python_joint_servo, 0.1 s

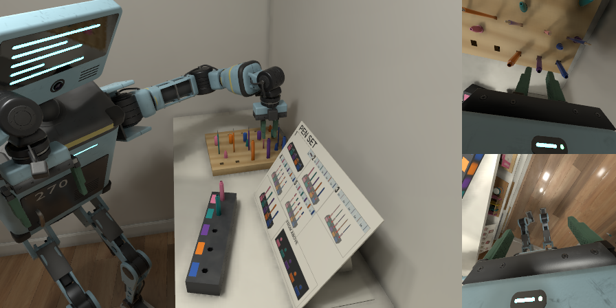R joints 150 35 -80 121 -56 99 -89, 347 -115 1065, 0 0 -100, 0 -100 0, 110. L joints 137 86 -94 90 -89 101 -37, 433 588 932, 0 0 -100, 67 75 0, 30. Torso joints 335. Base. Camera 952 -259 1489, -54 65 -54, 79 62 -4
right.servo_j([2.625, 0.603, -1.401, 2.116, -0.980, 1.723, -1.546])
right.gripper.move(0.110)
left.servo_j([2.394, 1.493, -1.639, 1.567, -1.548, 1.765, -0.654])
left.gripper.move(0.030)
torso.move(0.335)
base.move(0.000, 0.000, 0.000)

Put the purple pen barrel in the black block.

left.servo_j([2.347, 1.502, -1.657, 1.576, -1.552, 1.705, -0.660])
